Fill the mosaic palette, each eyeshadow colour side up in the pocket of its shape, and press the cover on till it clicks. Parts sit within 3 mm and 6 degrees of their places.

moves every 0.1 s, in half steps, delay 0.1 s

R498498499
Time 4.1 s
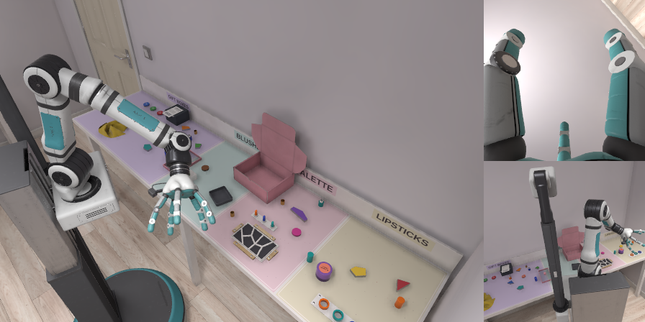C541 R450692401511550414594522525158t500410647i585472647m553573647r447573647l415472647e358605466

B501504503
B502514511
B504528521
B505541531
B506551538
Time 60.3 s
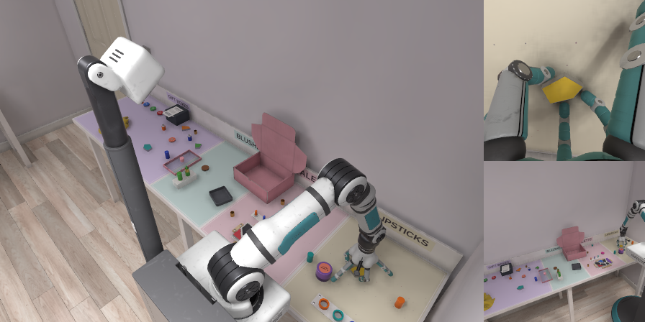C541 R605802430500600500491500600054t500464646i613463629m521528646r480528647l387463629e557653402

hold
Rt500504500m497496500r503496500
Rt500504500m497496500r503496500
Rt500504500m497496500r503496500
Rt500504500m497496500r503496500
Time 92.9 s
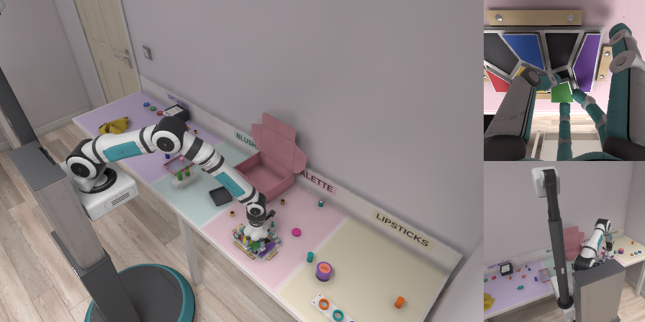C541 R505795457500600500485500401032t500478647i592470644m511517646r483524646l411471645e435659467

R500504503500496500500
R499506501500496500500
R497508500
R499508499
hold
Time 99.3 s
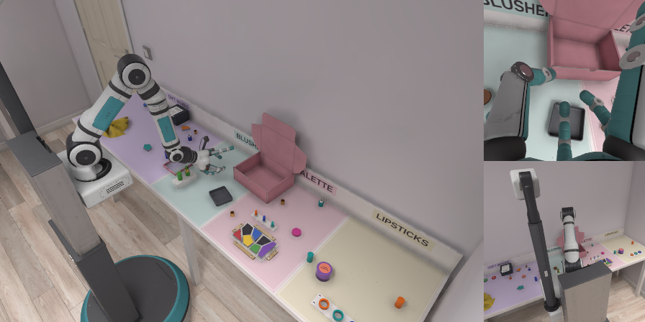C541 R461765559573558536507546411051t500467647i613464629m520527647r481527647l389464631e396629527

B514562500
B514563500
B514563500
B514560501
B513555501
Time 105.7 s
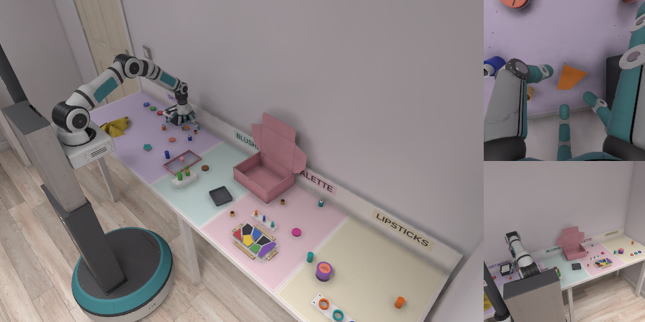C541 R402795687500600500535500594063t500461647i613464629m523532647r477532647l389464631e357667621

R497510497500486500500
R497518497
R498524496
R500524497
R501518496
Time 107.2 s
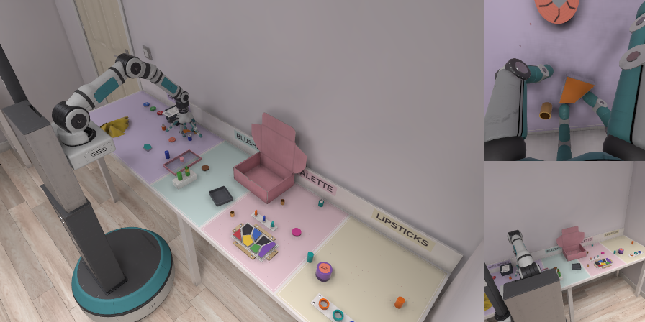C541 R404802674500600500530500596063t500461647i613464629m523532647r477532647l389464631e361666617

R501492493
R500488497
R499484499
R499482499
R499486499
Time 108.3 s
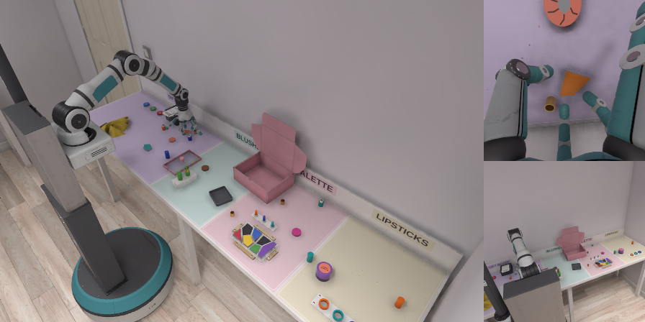C541 R404795674500600500530500595059t500463647i613464629m522531647r478530647l389464631e360662616

R466444457500532500500t500503499i499500500m498497499r502497499l499500499
R461450453500548500500t500507498i497500502m496494498r504495498l501500501
R463462455500560500500t500501500i500499499m499499500r501500500l498499498
R469472460500564500500t500499501
R473474467500564500500
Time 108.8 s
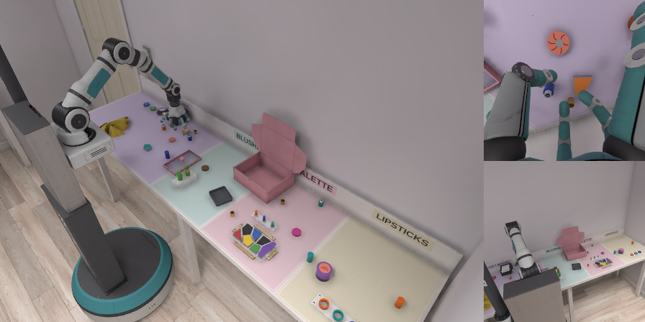C541 R395783663500600500566500575047t500469646i611464630m518525646r481526646l389463631e355645610

R476474470500566500500m501501500l499500499
R478472471501566501500
R478468474500566503500
R481464477499566501500
R485462484500564500500
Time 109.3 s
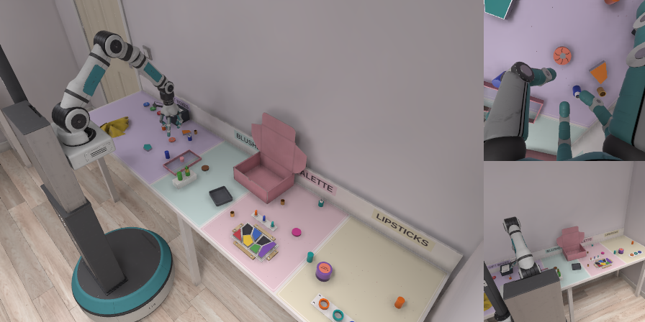C541 R389775656500600500598500522050t500467647i612463629m519527647r481527647l389464631e350635604

R490460490500564500500
R499460504499566501500
R509466519500566500500
R518478528500566500500
R522490532500564500500
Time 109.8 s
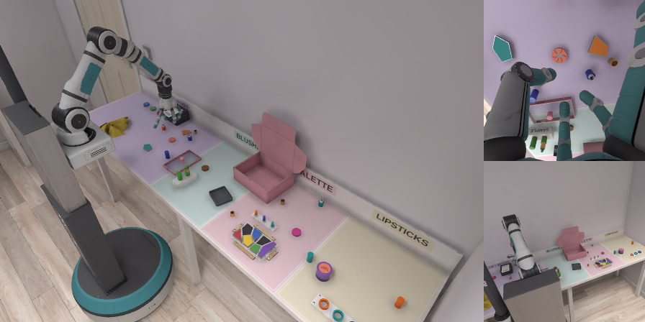C541 R389766658500600500592500460050t500467647i612463629m519527647r481527647l389464631e346629600

R524502536500564500500
R523510535500566500500
R522518532501566501500
R522522529503564500500
R521528525501564499500
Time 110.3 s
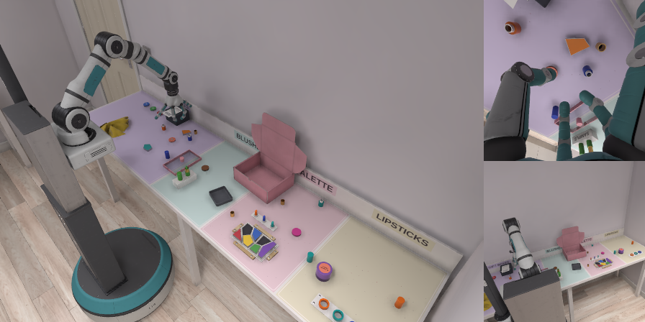C541 R395769668499600500550500413050t500467647i612463629m519527647r481527647l389464631e350636606

R518534525500566500500
R516544523500566500500
R518554522501562499500
R513566518501550499500
R509572511500534500500
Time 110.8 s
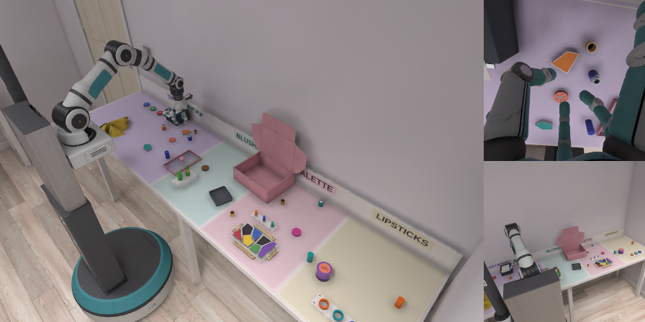C541 R401783675500600500488500401050t500467647i612463629m519527647r481527647l389464631e356652614

R506558505501518499500
R503538500
R500516497
hold
hold
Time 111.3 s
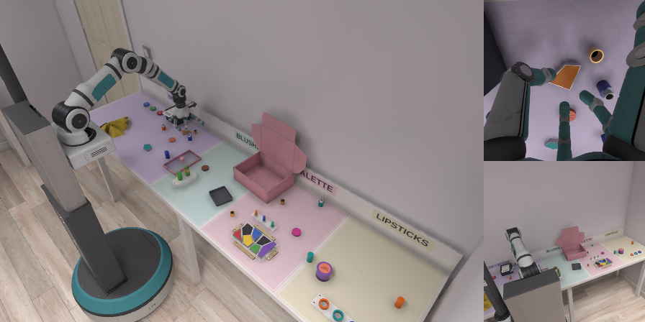C541 R401793676500600500480500402050t500467647i612463629m520527647r481527647l389464631e358659617

hold
R500510497
R497522497
R497528497
R500526497
R500522497
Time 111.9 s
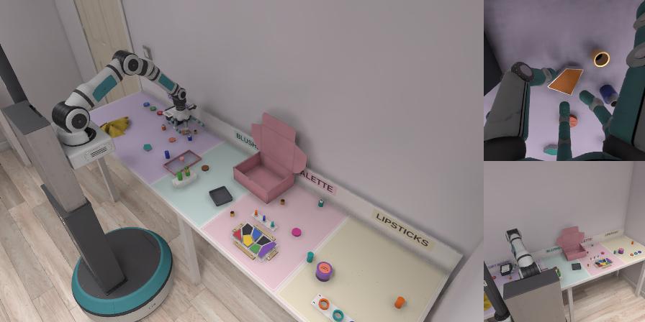C541 R401799676500600500480500402050t500467647i612463629m519527647r481527647l389464631e359663618

R500516497
R500508497
hold
R500498497
hold
Rt500502500m499499500r501498500
Rt500505500m497496500r503496500
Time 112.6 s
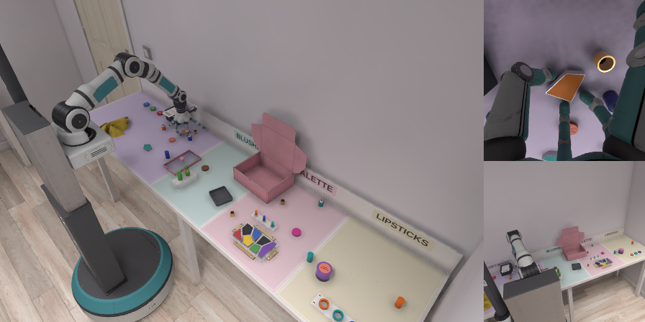C541 R401802676500600500480500402050t500467647i612463629m519526647r481527647l389464631e359665619

Rt500505500r503496500
Rt500505500m497496500r503496500
Rt500505500m497496500r503495500
Rt500505500m497496500
Rt500505500m497496500r503495500
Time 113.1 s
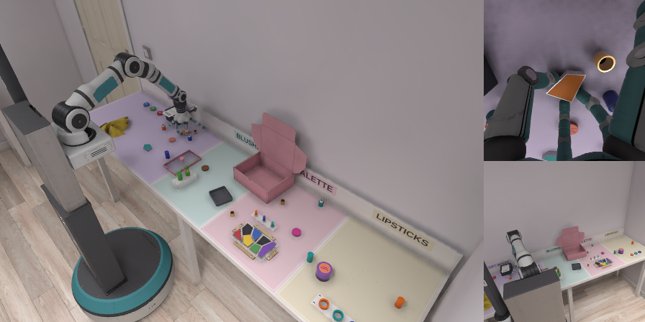C541 R401802676500600500480500402036t500475647i612463629m516521647r485521647l389464631e359665619

Rt500502499m499498499r502498499
Rt500506497i499501502m496495497r504495497l501500500
Rt500510494i496502504m494492495r506492495l504501503
R500496497t500511494i494502505r506492495l506502505
R500480497i494502505l505502504
R503458494i494502505l503501502
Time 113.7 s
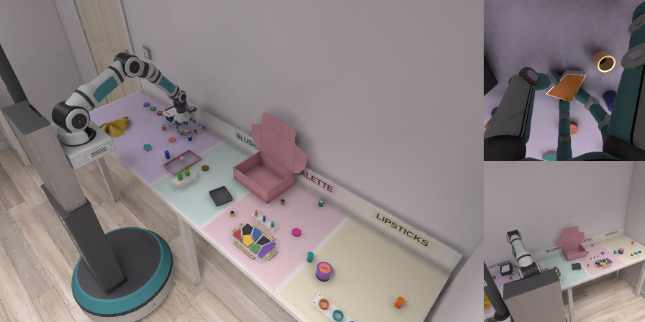C541 R401801676500600500480500402033t500476646i608465633m515520647r486519646l397466637e359664618

R509436481507492495500i494502505l502501501
R516424463514480488500i494502504
R521428448519468479500i494502504
R523442443524456471500i494502504l497499498
R523456443521450465500i493502504
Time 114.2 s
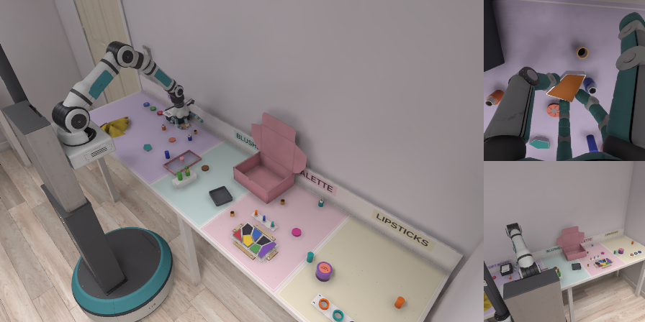C541 R405784668511599513500513401033t500476646i600468639m515520647r486519646l404469643e356642607

R525466444516450463500i493502504r506493496
R523472445511450459500i494502503
R523474445508452456500i495502503
R523478445503456456500
R525482447500462456500
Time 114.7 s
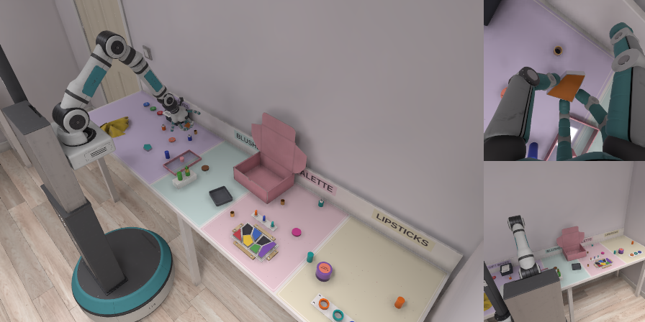C541 R412775654535586536551515415033t500476646i591470644m515520647r486519646l403468642e355631596

R526484448495464452500
R526484445494464448500
R526484442488466445500
R526486442482468445500
R527488441474470449500
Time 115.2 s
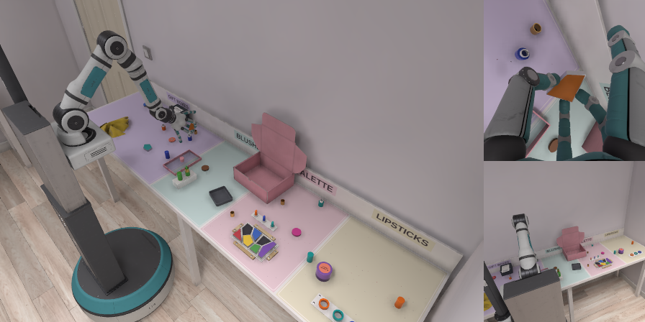C541 R419771641556569546575482436033t500476646i589471645m515520647r486519646l403468642e359631591

R530488438467470453500
R534486434459472459500
R537484428452474464500
R537482425457482473500
R535484424468492481500
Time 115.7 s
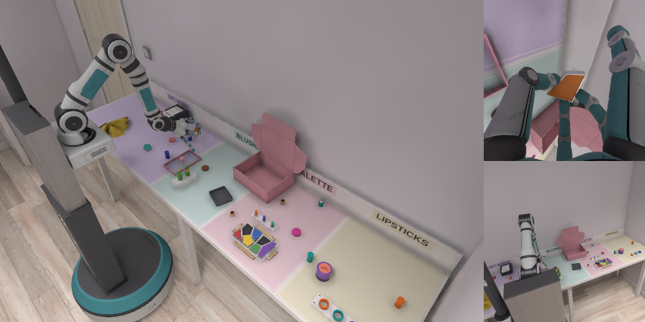C541 R430767621570558542570432477033t500476646i589471645m515520647r486519646l403468642e365631582

R529488437480500489500t500509496m493492495
R521490457491504495500
R510494477497504497500
hold
hold
